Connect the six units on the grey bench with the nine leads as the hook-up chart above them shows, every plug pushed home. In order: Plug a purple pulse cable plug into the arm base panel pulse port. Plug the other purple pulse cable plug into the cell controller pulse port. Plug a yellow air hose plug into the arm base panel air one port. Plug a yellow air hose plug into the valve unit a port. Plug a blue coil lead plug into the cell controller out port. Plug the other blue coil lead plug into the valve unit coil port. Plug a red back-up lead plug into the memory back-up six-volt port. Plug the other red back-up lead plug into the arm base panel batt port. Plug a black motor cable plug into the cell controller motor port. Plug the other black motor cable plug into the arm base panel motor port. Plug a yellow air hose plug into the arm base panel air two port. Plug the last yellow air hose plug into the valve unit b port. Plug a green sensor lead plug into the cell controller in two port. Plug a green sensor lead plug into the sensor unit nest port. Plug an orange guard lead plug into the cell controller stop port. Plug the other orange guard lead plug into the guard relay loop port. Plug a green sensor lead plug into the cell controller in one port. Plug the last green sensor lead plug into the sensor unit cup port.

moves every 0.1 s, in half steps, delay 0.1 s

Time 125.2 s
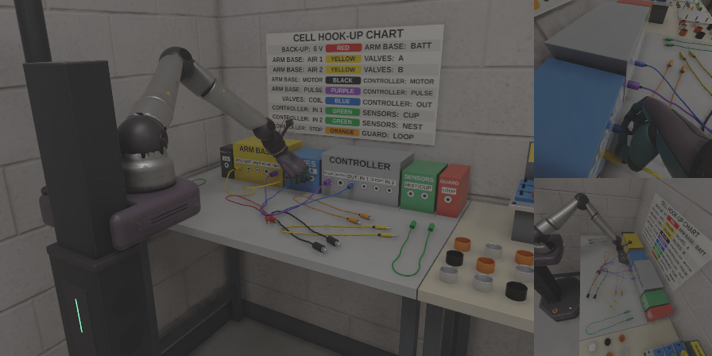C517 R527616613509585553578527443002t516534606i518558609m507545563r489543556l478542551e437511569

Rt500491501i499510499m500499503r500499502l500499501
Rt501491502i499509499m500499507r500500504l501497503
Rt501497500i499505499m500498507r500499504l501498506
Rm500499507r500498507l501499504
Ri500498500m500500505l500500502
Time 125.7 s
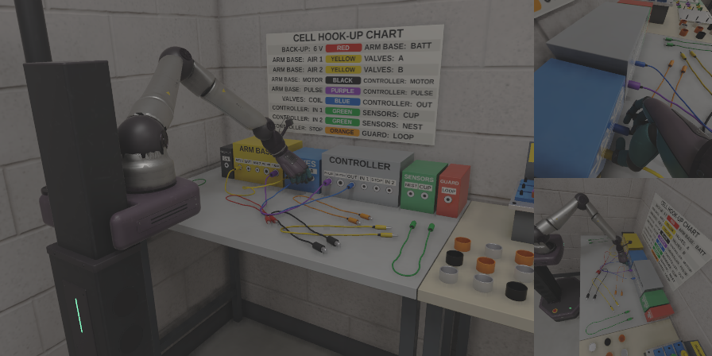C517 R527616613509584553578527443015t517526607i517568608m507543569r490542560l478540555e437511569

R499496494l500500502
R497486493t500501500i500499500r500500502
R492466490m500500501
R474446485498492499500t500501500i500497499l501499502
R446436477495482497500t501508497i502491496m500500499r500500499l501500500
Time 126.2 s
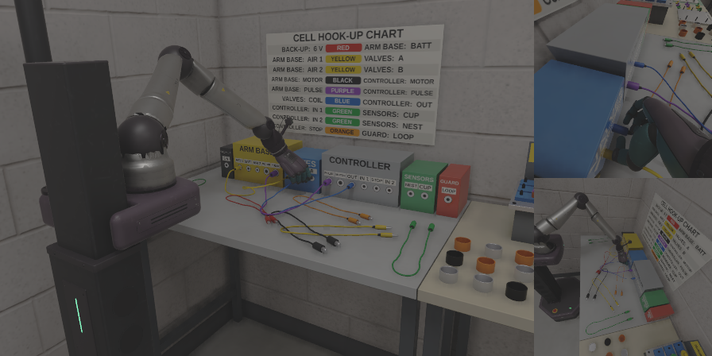C517 R526613613509584553578527443012t517528606i517566608m507543574r490540565l478540557e435508567

R415440472490470493500t500503499i500497499m500501500r500500501l501500502
R388452471489464492500t501509497i501492497m500500498r500500498l500500499
R373468475487460491500t500499501i500500501m500500501r500500501l500500501
R363482480485458490500t501504499i501495499m500500498r500500498l500500499
R361492483485458490500t500496502i499505502m499500502r500500501l501500502
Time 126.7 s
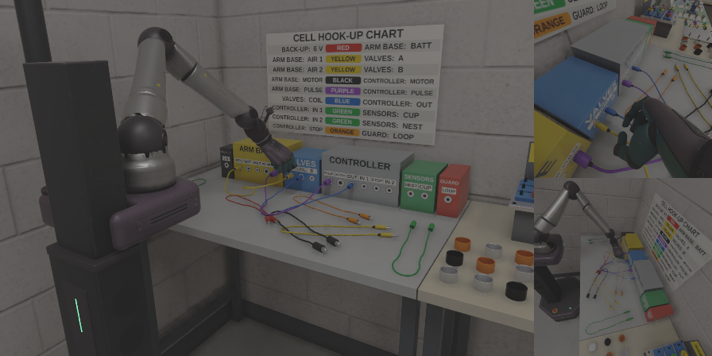C517 R508604608502587548589520459001t518534604i519558606m507543573r490540565l478539558e420496558

R358496487486458488500i499505502
R360502488489458488500
R361514486489456488500
R371538486488456486500
R385566486489456485500
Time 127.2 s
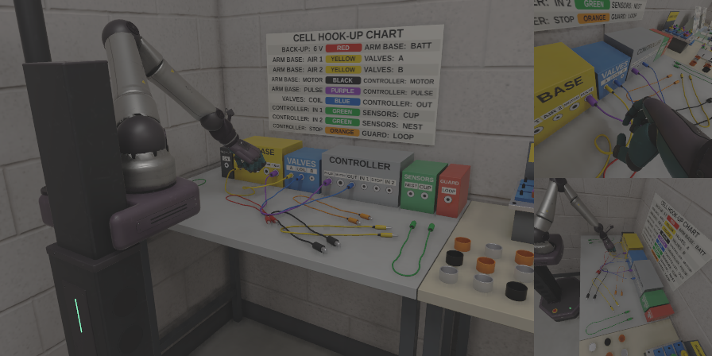C517 R480604605497591540599510486007t518531606i518563608m506543574r490540566l479539560e399494551

R406590488490460486500
R429604490494466488500
R452600491496474492500
R476588493
R489564495
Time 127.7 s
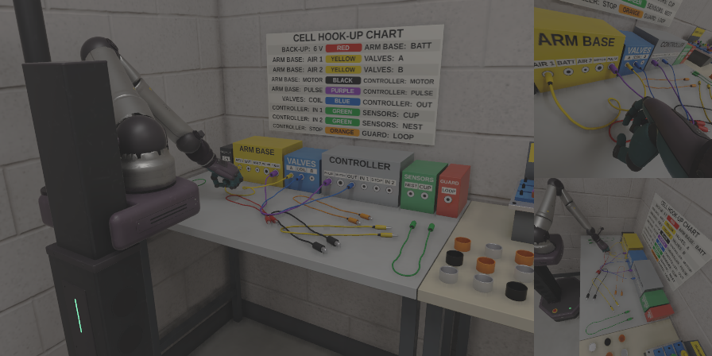C517 R463622603496594534600501510007t518531606i518563608m506543574r490540566l479539560e388508555

hold
R499516497
hold
hold
hold
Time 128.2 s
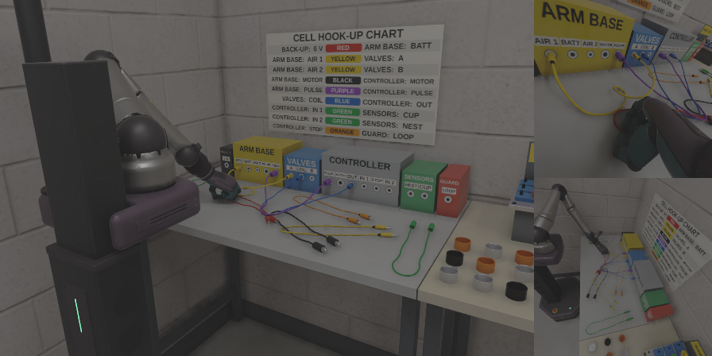C517 R463629603496594534599500512007t518531606i518563608m506543574r490540566l479539560e387512558

Rt500505500i501495500
R501500498
hold
Ri500495500
R499500497i500495500
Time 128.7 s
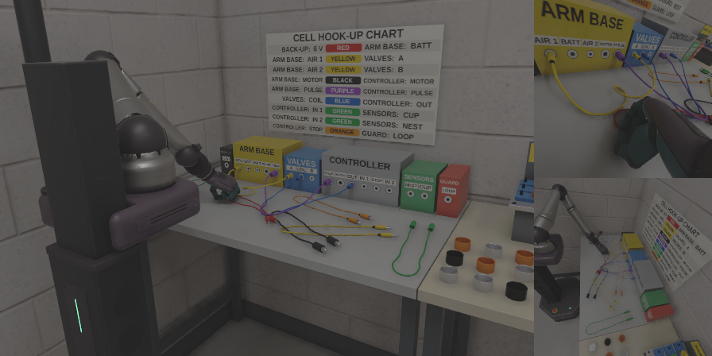C517 R463629603496594534599501511000t518536606i519558608m506543574r490540566l479539560e387512558

Rt500501500i500495500
Rt500502500i501495500
Rt500503501i501495500
Rt500503500
Rt499504500i500495499
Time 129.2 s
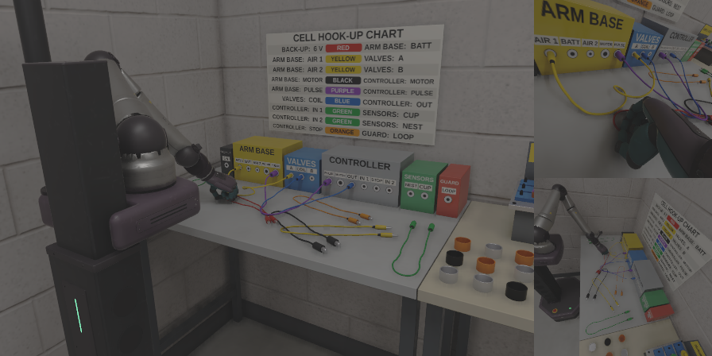C517 R462629603496594534599500511000t518538607i520552609m506543574r490540566l479539560e387512558

Rt499504500
Rt500500499i500498499
Rt500505497i501494496m500500499r500500499l500500499
Rt501510494i502490493m500500497r500500497l500500497
R492500504501498498500t502513492i503488491
R476500513501494498500m500500497r500500497l501500497
R461500524500492500500m500500497r500500497l501501497
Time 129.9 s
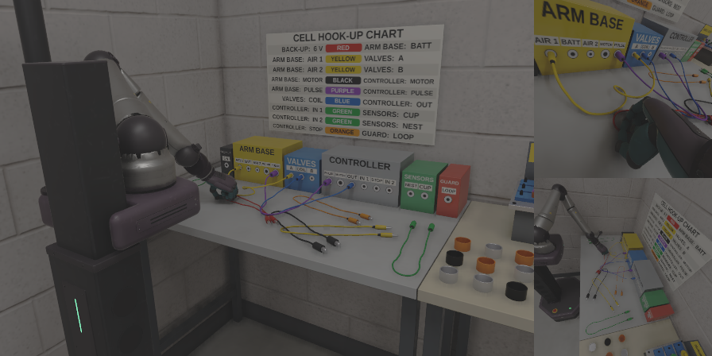C517 R462629604496594534599500512000t518538607i519551608m506543571r490540563l479539557e386513557

R449500531500490500500m500500497
R446500533500488500500m500500497r500500497l500500498
R443500536500488500500i503488492m500500497r500501497l500500498
R443500536500488500500m500500497l500500498
R442500538500488500500m500500497r500501497l500501498
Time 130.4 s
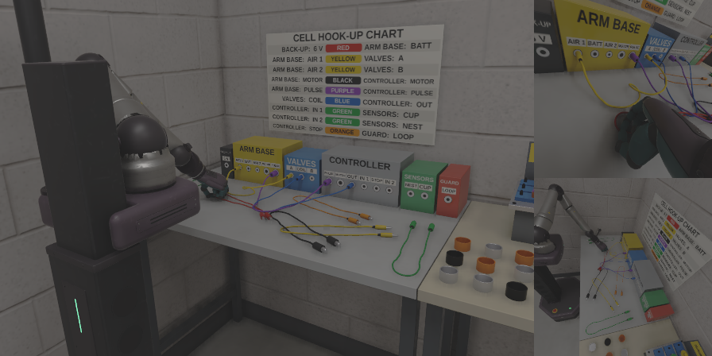C517 R451629610493594533598500519000t518538607i519551608m506543567r490541559l479540553e380514554

R443500536500488500500m500500497r500501498l500501498
R443500536500488500500m500501498
R443500536502488501500m500501498r500501499l500501499
R443500536502488501500m500501499r500501499
R442500535502488501500m500501499
